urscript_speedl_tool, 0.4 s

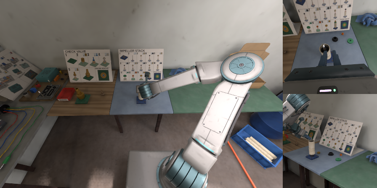R 24 537 545, -1 66 75, 100 0 1, 17. Camera 1525, 0 74 67, 100 0 0

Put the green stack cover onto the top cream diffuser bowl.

speedl(in_tool([-0.011, 0.177, 0.116, 0.06, -0.02, -0.06]), a=5)
rq_move(132)
